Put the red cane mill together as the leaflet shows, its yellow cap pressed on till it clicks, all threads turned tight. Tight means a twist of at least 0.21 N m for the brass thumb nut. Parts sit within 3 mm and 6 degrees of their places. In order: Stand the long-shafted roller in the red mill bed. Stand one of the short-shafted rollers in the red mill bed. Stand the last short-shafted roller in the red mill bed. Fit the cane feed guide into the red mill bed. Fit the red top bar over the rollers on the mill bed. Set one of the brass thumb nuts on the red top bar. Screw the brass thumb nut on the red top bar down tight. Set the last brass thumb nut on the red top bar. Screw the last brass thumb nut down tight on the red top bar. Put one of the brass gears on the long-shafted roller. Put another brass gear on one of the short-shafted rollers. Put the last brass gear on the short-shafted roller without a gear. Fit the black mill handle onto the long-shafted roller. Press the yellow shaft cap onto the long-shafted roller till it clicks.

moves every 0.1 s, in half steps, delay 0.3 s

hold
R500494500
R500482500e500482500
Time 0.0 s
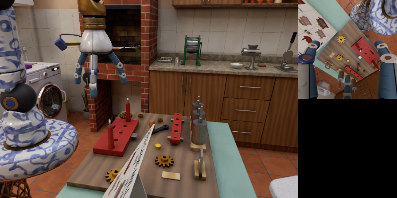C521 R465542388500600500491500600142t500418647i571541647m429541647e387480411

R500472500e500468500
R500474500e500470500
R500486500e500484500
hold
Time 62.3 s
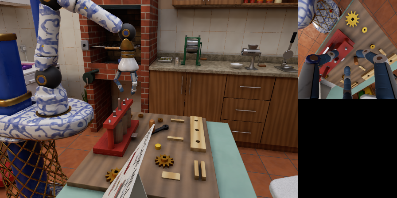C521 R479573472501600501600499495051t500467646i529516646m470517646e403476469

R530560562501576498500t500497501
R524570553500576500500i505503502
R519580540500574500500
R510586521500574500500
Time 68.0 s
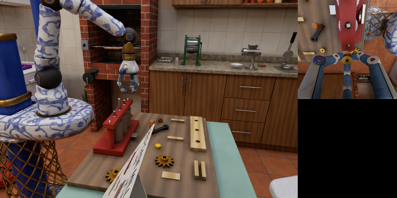C521 R477576477500600500420500560022t500480646i516509646m484508646e405477463

R498514499
R500510500
R500506500
hold
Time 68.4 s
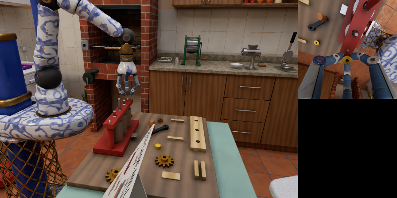C521 R475577474499600500404499530022t500480646i516509646m484508646e404477463

Ri488494494m515493492
hold
hold
hold
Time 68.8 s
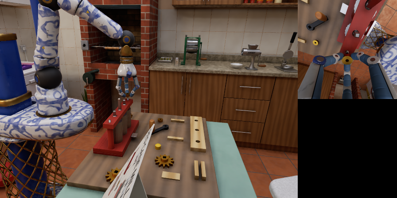C521 R475579474500600500404500529022t500480646i516509646m484508646e405477462

R499500497
R500500493501500498500
R502500489
R504500488501500498500
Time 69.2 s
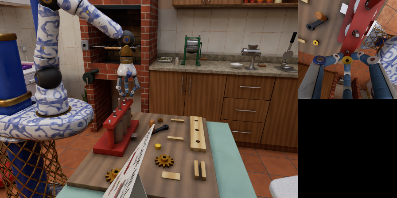C521 R475579474500600500404500529022t500480646i517509646m484509646e405477462

R502502489
R499504494
R499508497
R500510500
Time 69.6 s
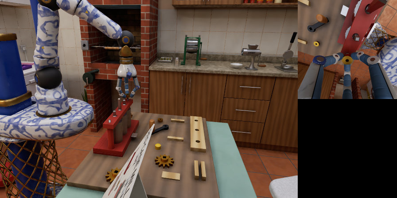C521 R476579472501600501404500529022t500480646i517509646m484509646e404477462

R500512500
R500508500
R500498500
hold
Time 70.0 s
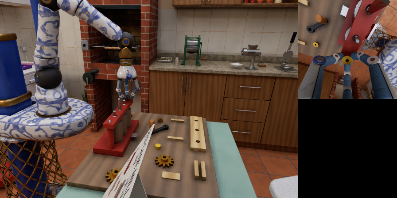C521 R476581471501600501404500529022t500480646i517509646m484509646e405477461

hold
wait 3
R501500498500516500500
R501500498500536500500t500512495i484493492m518490490
R500500500502564501500t500513494i483492491m519488488
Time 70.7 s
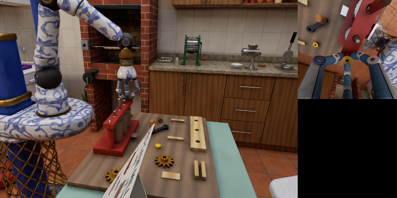C521 R476581471501600501404500529021t500481646i517509646m484509646e405477461

R498500499502590501500i482492491
R498500499500602500500
R500500500500604500500
R500500500502604501500
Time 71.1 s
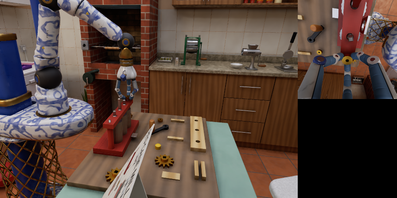C521 R476581471500600501421500562021t500481645i517509646m485509646e406477461

R500500500502606501500
R498500499502606501500
R498500499502604501500
R500500500501604503500
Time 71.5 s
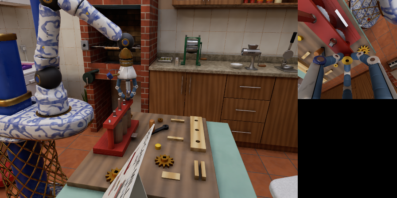C521 R476581471501600501488499599021t500481645i516509646m484509646e405477463

R500500500501604503500
R498500499502604501500
R498500499500606500500
R500500500500606500500
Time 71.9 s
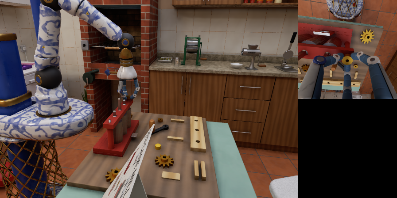C521 R476581471500600501563499578021t500481645i516509646m484509646e405477464

R500500500502604501500
R498500499502604501500
R500500500502604501500
R500500500502606501500i481493490
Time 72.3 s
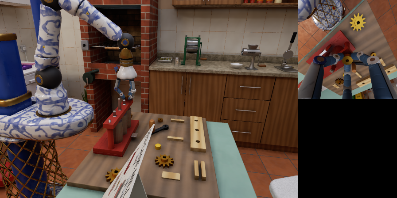C521 R476581471501600501600499509021t500481645i517509646m485509646e405477466

R500500500502606501500
R500500500500604500500
R500500500500604500500
R500500500502604501500
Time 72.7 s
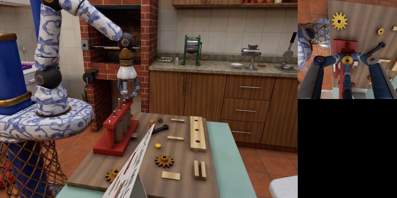C521 R476581471500600501576501435021t500481645i517509646m485509646e406477466

R500500500502604501500
R500500500500604500500
R500500500500606500500
R500500500502606501500
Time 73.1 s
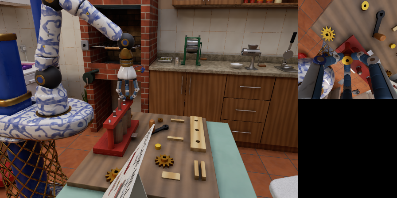C521 R476581471500600501508501400021t500481645i516509646m485509646e405477467

R500500500502604501500
R500500500500604500500
R500500500500598500500
R500500500500560500500
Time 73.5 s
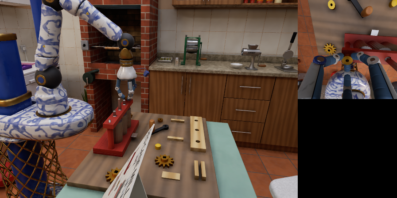C521 R476581471500600501434501425021t500481645i516509646m484509646e405477468

R500500500500520500500
hold
R500498500500500500500
Rt499509496i486495494m515491492
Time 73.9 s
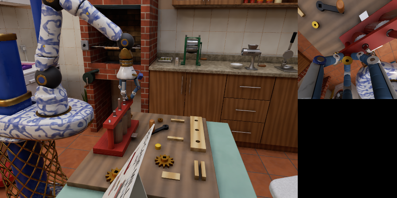C521 R476581471501600501404501472021t500481645i516509646m484509646e405477469

R500498500500492500500t500503499i495498498m505497498
R500498500500476500500t500499500i501500500m499500500
R500498500500442500500t500499500i501500500m499501500
R500498500500410500500t500499500i502500500m499501500
R500500500498396499500t500499499
